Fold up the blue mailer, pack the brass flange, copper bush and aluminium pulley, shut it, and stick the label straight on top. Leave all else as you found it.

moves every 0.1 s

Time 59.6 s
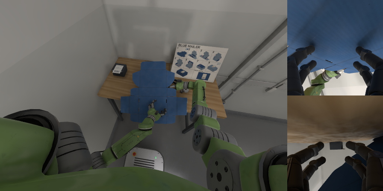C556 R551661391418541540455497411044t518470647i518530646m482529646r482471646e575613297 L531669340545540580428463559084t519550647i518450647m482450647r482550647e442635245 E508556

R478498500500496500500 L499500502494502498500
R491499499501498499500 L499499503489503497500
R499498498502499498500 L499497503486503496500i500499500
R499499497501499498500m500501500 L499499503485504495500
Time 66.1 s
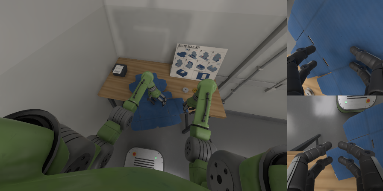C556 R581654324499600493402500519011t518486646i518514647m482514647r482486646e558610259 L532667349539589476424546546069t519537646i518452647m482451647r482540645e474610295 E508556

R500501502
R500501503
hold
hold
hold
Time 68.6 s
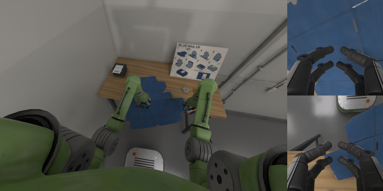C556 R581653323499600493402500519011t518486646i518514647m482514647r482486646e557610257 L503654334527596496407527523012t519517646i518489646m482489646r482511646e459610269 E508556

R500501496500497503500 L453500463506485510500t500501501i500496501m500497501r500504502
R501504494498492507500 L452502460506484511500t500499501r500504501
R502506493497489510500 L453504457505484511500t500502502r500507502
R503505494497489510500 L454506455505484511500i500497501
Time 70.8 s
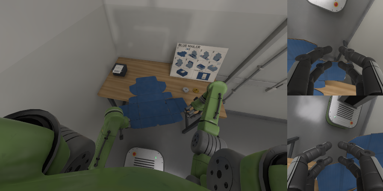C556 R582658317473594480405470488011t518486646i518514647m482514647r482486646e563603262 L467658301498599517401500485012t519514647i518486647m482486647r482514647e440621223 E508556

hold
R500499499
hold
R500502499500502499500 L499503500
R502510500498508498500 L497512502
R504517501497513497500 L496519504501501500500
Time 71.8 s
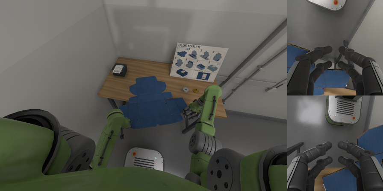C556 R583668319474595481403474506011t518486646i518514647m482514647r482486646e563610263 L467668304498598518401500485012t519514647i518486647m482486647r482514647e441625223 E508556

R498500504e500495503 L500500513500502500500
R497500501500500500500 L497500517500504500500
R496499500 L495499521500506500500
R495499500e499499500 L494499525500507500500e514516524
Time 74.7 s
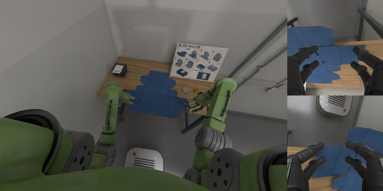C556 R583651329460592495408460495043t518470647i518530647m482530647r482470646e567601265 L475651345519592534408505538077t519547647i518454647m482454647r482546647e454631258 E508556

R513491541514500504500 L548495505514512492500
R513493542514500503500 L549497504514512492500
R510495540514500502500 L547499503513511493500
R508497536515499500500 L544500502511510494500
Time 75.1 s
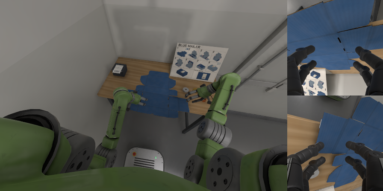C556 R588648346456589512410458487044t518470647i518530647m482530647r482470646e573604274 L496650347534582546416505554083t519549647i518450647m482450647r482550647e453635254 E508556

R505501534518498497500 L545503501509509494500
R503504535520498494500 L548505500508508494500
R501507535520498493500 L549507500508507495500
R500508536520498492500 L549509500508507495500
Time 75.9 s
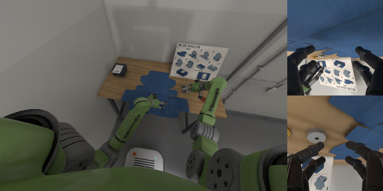C556 R590654376469578554408488464044t518470647i518530647m482530647r482470646e572619276 L532657348554565553429501571083t519549647i518450647m482450647r482550647e454639255 E508556

R496508519519494497500 L511512498505504497500
R497507515516491501500 L503513499503502498500
R499507513514488504500 L500515500
R499506512512486506500 L499516500
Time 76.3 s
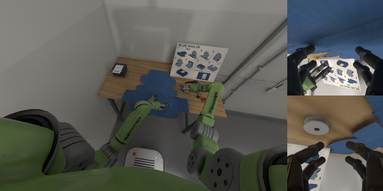C556 R589657384458564564414495448044t518470647i518530647m482530647r482470646e574622277 L535663348557562554431499573083t519549647i518450647m482450647r482550647e453640254 E508556

R499505511511486507500 L499517499
R498504509511485508500 L499516499501500500500
R498504506511485508500 L500510497506500501500
R498503504510486507500 L499507495511499504500
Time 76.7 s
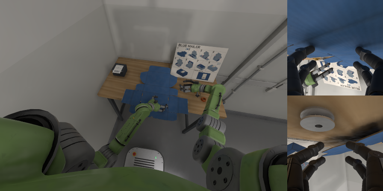C556 R588659387437548561428496430044t518470647i518530647m482530647r482470646e583617285 L535667348557558558431495573084t518550647i518450646m482450647r482550647e452640252 E508556

R498501502506491505500 L499507494514499506500
R500499501503497502500 L499507495514498506500
L499507495514497506500
R496500500500500499500 L499508495514497506500
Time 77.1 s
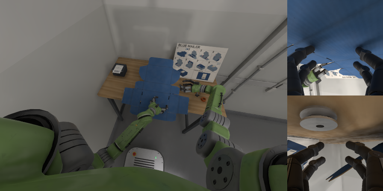C556 R587659388433543560432497426044t518470646i518530647m482530647r482470646e586613289 L535666346552549570430477567084t518550647i518450646m482450647r482550647e448641249 E508556

R478501506500494500500 L499508496514496506500t501501500
R460503512501489501500 L499508496514496505500
R453502514502487501500 L498507498509498504500
R454502512502487501500e493474529
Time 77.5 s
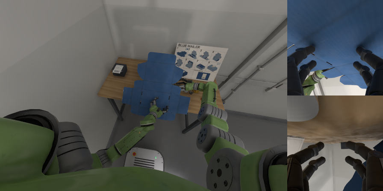C556 R572660392424541550444498417044t518470646i518530647m482530647r482470646e584609296 L535666345547539579429464560084t518551647i518450646m482450647r482550647e445641248 E508556

R456500510501490501500
R458499507500493500500 Lt500499500
R461501504499494500500
R466500503499495500500 L498506502499499501500
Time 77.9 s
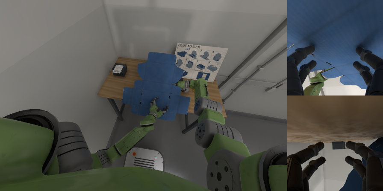C556 R556660395419541542453498412044t518470647i518530647m482530647r482470646e579604304 L535666345547539579429464560084t518550647i518450646m482450647r482550647e445641248 E508556

R479499502500497500500 L497506504494501500500
R491499500500498499500 L497506506489503499500
R498499499501498498500 L497506506486503497500t501499500
R499500499 L497507506485503497500i500500501
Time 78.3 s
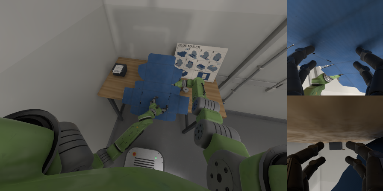C556 R551660395418541539457499410044t518470647i518530647m482530647r482470646e576604304 L535666346551549570430477568084t517550646i518450647m482450647r482550647e447641249 E508556

R499499500501499498500 L497508506484503496500t502500500
R499498500501499498500 L498510505483503495500
R498498500500499497500 L498514505482502495500
R498499500500499497500 L498518504483502495500
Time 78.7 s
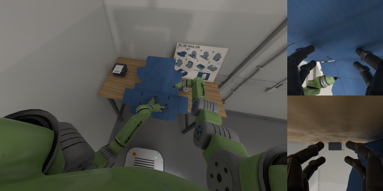C556 R550660395418542539458501409044t518470647i518530647m482528647r482470646e576606304 L535666348555558560431492572085t516550646i518449647m482450647r482550647e451640252 E508556

Rm500502500 L498518502487502496500
Lt504499501i500501500
Rm500503500
hold
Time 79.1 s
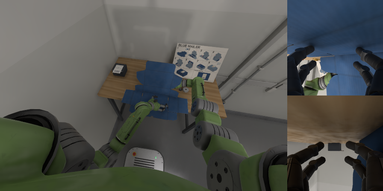C556 R550660395418543538459502409044t518470646i518530647m482529647r482470646e575606303 L535667349558561554431501573085t518550646i518449646m482450647r482550647e453640254 E508556

Rm500503500 Lt504499501
hold
Li500502500
R499499499499499498500 Lt503499501
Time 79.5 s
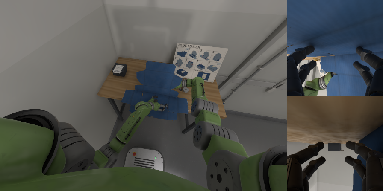C556 R550660395418544538459502409044t518470646i518530647m482530647r482470646e575606303 L535667349558561554431500573085t519550646i518449646m482450647r482550647e453640254 E508556

R494496492496495491500
R488493485492490483500m500503500e485507493
R485490479490488479500
R485489478490488478500m500502500
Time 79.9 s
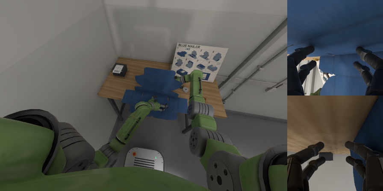C556 R546657387427565522472500404042t518470646i518528647m482532647r482470646e570608301 L535667349558561554431500573085t519550646i518449646m482450647r482550647e453640254 E508556

R487489475490490479500m500499500 Li500503501
R489489474491492481500m500498500 Lt503499502
R490492471494495485500i500504500
R491494470498498489500i500506500 Lt503499501
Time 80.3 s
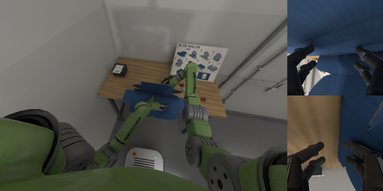C556 R542653376445583508480497402035t518470647i518522645m482531647r482470646e563608297 L535666349558561554431501572085t519549648i518449646m482450647r482550647e454640254 E508556

R492499468500500492500i500510501 Li500504501
R493502470502501495500i500512501 Li500503501
R496501482i500510501 Lt503499500
R500502498
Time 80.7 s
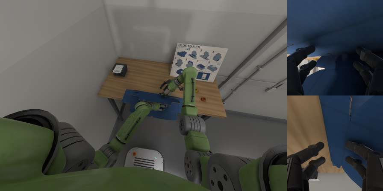C556 R540652367451587511479501402042t518470647i518529646m482530647r482470646e559614286 L535667349558561554432501573084t518551647i518451647m482450647r482550647e454640255 E508556

R505504522497499505500
R510506541497499510500i500507501
R513507547501502517500i500503501
R515512541507506520500 Lt503498500i500500501
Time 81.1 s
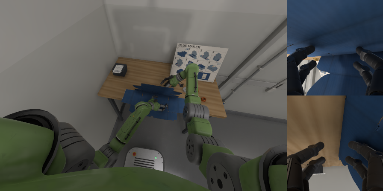C556 R544655381437577510479496402049t518470646i518535647m482530647r482470646e564607299 L535667349558561554432501573084t518550647i518450647m482450647r482550647e454640254 E508556

R523519530511508517500i500499500 L500516498497500500500t503498500i500501500
R532524519512508512500i500498500 L500516498
R542522506510505507500i500497500
R548518495508503503500i500497500
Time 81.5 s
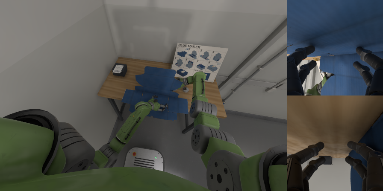C556 R557663387427564525472506404047t518470646i518533647m482530647r482470646e574607302 L535667349558561554432501573084t519551646i518450646m482450647r482550647e453640254 E508556

R547511488505501501500i500497500
R538507484502499501500
R523502490i500498499
R508501496 Lt503497501i500500501
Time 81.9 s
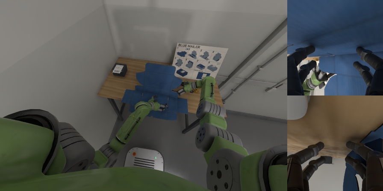C556 R570665382426562527472508404044t518470646i518530647m482530647r482470646e582606300 L535667349558561554432500573084t519551646i518451646m482450647r482550647e453640254 E508556

hold
hold
R500501501 Lt502496500i500500501
hold
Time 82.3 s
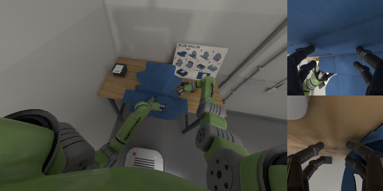C556 R570665382427563526473508404043t518470646i518530646m482530647r482470646e582606300 L535667349558561554432501573084t518550646i518450646m482450647r482550647e453640254 E508556

hold
R500501485498498501500t500498500i500502500m500503500r500498500
R498502470496496502500
R495503466495495503500m500504500
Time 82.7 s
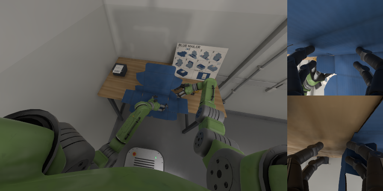C556 R570666374425562522476504403046t518469646i518531646m482530646r482468646e581610295 L535667349558561554432501573084t518550646i518450646m482450647r482550647e453640254 E508556

R489501472496495504500
R479501481498496506500m500504500 Lt503496501i500500501
R470501488499498507500
R465501494500500505500
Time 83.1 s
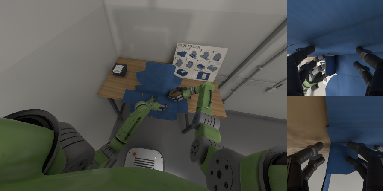C556 R560666367420557517479500402047t518468646i518532646m482533646r482468646e577615289 L535667349558561554432501573084t518551646i518450647m482450647r482550647e453640254 E508556

R466501498501500502500m500503500
R469500499504499501500
R475500498507499501500m500501501r500503500
R484505498506500501500m500499501r500504500 Lt503495501
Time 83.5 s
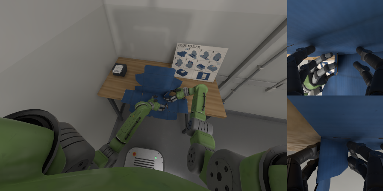C556 R549666366419554521479506402048t518467647i518531646m482536647r482465647e570621283 L534667349558561554431500573084t519552646i518452647m482450647r482550647e453640254 E508556

R492510500r500504500 Li500499501
R494515500t500504499i500497500m500496499r500505499 Lt502493501i500497501
R495520500t500507499i500491500m500490498r500510498 Lt502492501
R495520500t500511498i500485499m500485497r500515497 Lt502491501i500495500
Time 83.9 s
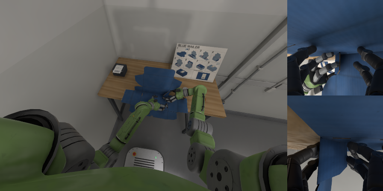C556 R549666367418553522478507403047t518469646i518532644m482530646r482468646e570622285 L535667350558561554431501573084t519553647i518453647m482450647r482550647e454640256 E508556

Rt500509498i500485499m500488497r500513497 Lt502490501i500494500
Ri500487500m500494499r500510498 Lt502490500i500493500
R495520499t500505499i500490501m500499500r500506499 Lt501490500
Rt500504500i500492502m500501501r500504500 Lt501489500i500493499
Rt500503500i500493502m500502500r500503500 Li500492499
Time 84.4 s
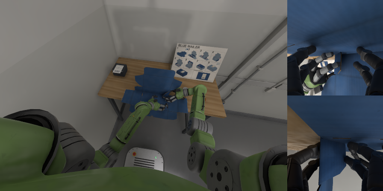C556 R549666367418553521478506403047t518469646i518533644m482527646r482469646e570621285 L535667350558560554431501573083t518552647i518452647m482450647r482550647e454640256 E508556

R495520499t500502500i500495502m500503500r500501500 L499513498t502492500i500489499m500497500r500503500
R497520499t500501500m500504500r500501500 L499497495497502503500t502497500i500485499m500494500r500506500
R499520499i500496502 L498481491498504505500t502498500i500484498
R499520499r500500501 L498477487502510512500t501503500i500494499
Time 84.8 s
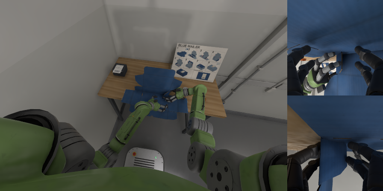C556 R549666367418553521478505403048t518469647i518533644m482531646r482469646e570621285 L534663347557563552433499574093t520548647i518439646m482445647r482555647e453639255 E508556

Rm500502501 L496487480505515520500t499497500i500503500m500502500r500497500
L495495472506518525500t498492500i500512501m500508500r500491500
L494497468506519525500t499491500i500514501m500511500r500488500
Ri500496502r500500499 L493499466506519526500t499495500i500513501m500511500r500488500
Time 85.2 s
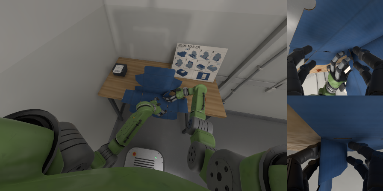C556 R549666368418553521478505402048t518469647i518534644m482533647r482468647e571621286 L532659335547575546457474586079t519542647i518447646m482451647r482548647e453638254 E508556

L493500467506519526500t500499500i500512500m500511500r500488500
L493501473506519525500i500512500m500511500r500490500
Ri500495502r500501500 L493504480506518524500t500497500i500512500m500505500r500495500
Ri500494502m500499500r500502500 L493518488505515521500i500505500m500505500r500496500
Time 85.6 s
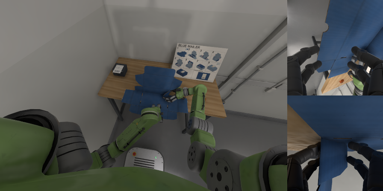C556 R549666368418553521478505402048t518469647i518534644m482533647r482468646e571621286 L528660322530584545493455589063t519541647i518462647m482463647r482536647e451636254 E508556

Rt500502500m500498500 L493532494504512517500t500495500i500504500r500498500
L496535502502507510500t500499500i500501500m500501500r500499500
Rt500501500 L500528509500503504500t500494499i500510498m500509498r500491498
Ri500495502m500499500r500501500 L503515519t500497500i500501500m500501500r500499500
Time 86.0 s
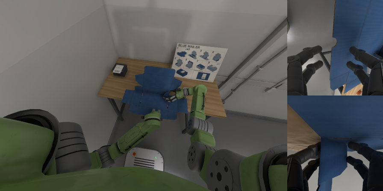C556 R549666368418553521478505403048t518470647i518534644m482532647r482468646e571621286 L526672321522587545511452587054t518536647i518466646m482466647r482533646e450638253 E508556

Rm500500499 L505502525498500500500t500495499i500506499m500506499r500494499
L504488521491501497500t500501500i500497501m500497501r500504501
L502478515484503494500t500501500m500497500
L502475516481504493500
